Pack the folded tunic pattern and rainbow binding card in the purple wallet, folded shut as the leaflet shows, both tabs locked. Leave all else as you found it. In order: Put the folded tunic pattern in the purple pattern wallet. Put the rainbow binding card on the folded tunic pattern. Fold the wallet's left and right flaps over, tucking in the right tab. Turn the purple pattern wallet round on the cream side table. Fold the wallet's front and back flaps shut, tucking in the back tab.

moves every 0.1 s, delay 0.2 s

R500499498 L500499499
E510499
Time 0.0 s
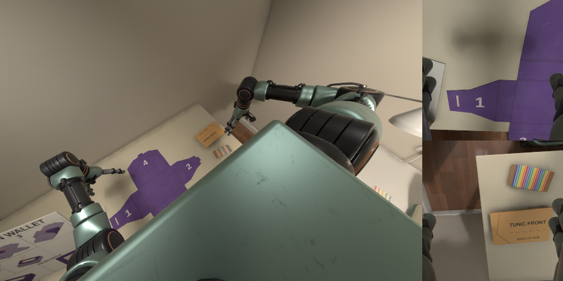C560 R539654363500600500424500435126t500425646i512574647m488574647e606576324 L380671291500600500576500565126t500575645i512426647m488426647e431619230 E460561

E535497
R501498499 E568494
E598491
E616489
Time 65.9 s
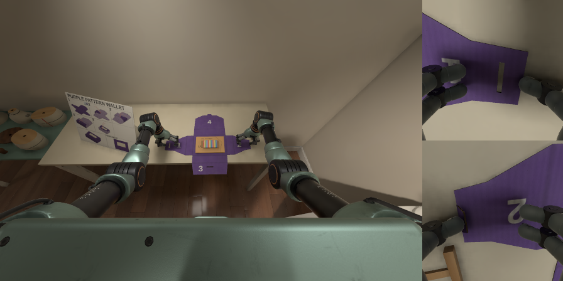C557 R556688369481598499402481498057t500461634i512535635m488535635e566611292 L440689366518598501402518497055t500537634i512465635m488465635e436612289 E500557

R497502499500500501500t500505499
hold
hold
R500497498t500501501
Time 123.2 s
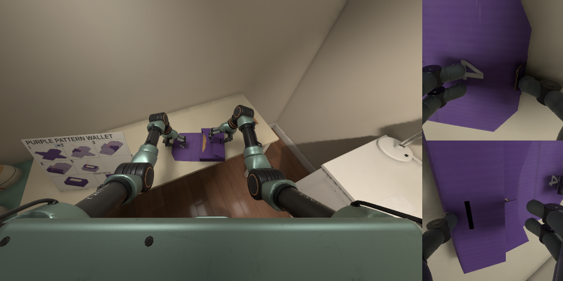C557 R513669365454589501411454502078t500450645i512546647m488546647e549615285 L451688367518598500402518502055t500537635i512464635m488464635e442613289 E500557

R518503499500500503500 L500501498
R520503499500500503500 L500500498
R516501499 L500500498
R510499498t500501500
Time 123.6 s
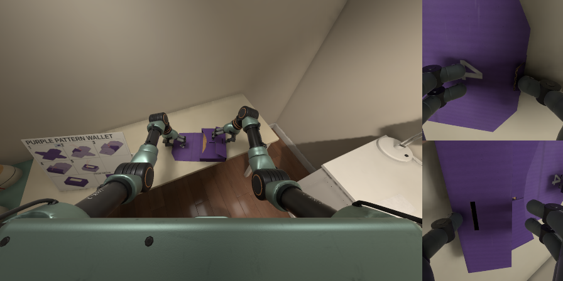C557 R519670365451587501413451502072t500457646i512546647m488546647e553615285 L451689366519598500402519502054t500536634i512464635m488464635e443613289 E500557

R502496499t500499500
R495494499 L501500498
R490493499t500498500 Lt500501501
R487495499t500498500 L502500498
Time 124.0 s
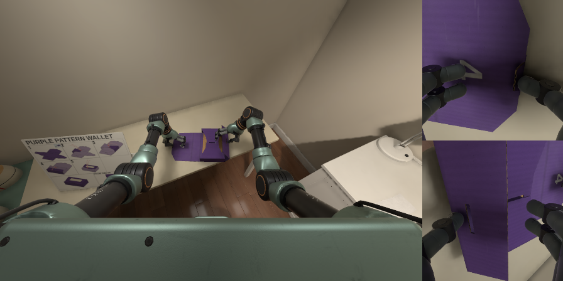C557 R521670365450587501413450502071t500457646i512546647m488546647e556616284 L451688366519598500402519502054t500536634i512464635m488464635e442613289 E500557

R486498499t500498500
R486499500 Lt500501500
R489501500500500501500t500499500 L502501498
R491501500500500502500
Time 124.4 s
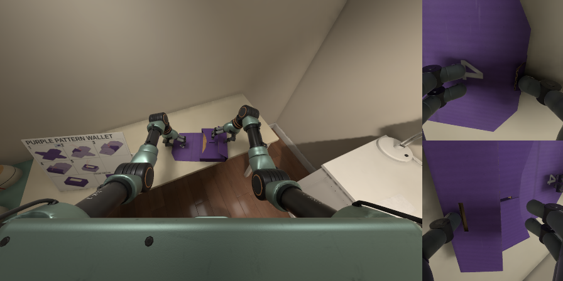C557 R516668365450587501413450502074t500454645i512546647m488546647e552616285 L451688366519598500402519502055t500537635i512464635m488464635e442613289 E500557

R494501499
hold
hold
R500500499500500502500t500499500
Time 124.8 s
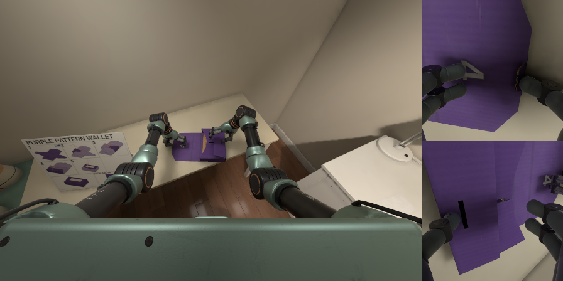C557 R513669365449586501414449502075t500454645i512546647m488546647e551615285 L451688366519598500402519502056t500537634i512464635m488464635e443613289 E500557

R500500499500500505500 L500500499
R502499499501500509500 Lt500499501
R504498499501500514500 L499500499
R507499499501500518500
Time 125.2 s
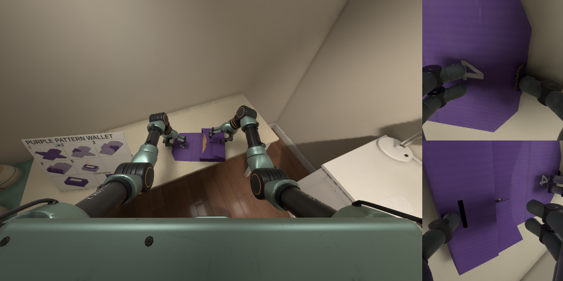C557 R513668365446584501416446502075t500453645i512546647m488546647e551615285 L451688367519598500402519502056t500537634i512464635m488464635e443613289 E500557

R509500499500500519500
R510501498500500520500 L500500499
R510502498501500521500 L499500499
R511503498501500521500
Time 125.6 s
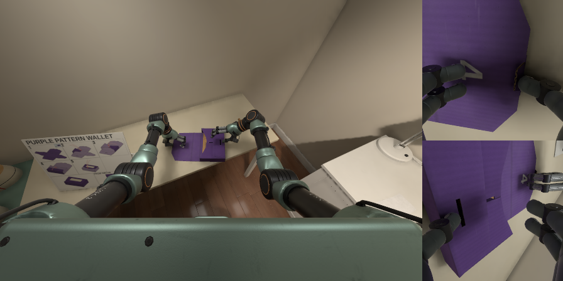C557 R515667365427568501432427502074t500455645i512546647m488546647e559616285 L451688367519598500402519502055t500536635i512464635m488464635e442613289 E500557

R511503498501500521500t500496501 L498500499t500501501
R510502499500500519500t500493501 L498500499
R507502499500500513500 Lt500502501
Rt500489500
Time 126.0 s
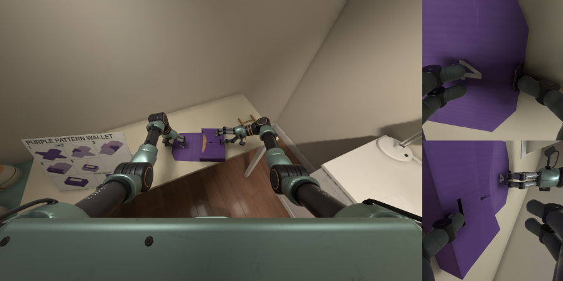C556 R519667365410544502456410501069t500459645i512546647m488546647e567614289 L450688367519598500402519502054t500535635i512464635m488464635e442613289 E500557

Rt500488500
Rt500487500 Lt500503500
Rt500486500
Rt500485500 Lt500503500
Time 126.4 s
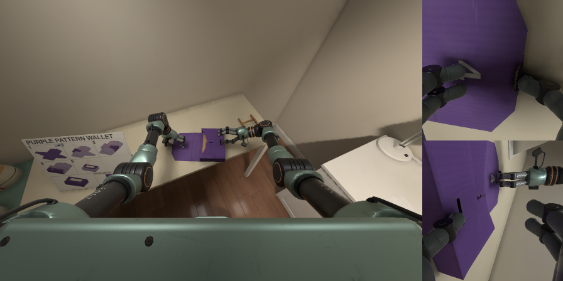C556 R520667365407537501463407501070t500459645i512546647m488546647e570610293 L450688367519598500402519502054t500536635i512464635m488464635e442613289 E500557

Rt500485499
Rt500484499 L502500500
R501505498t500483499 L507500499
R501506498t500483499 L508497499
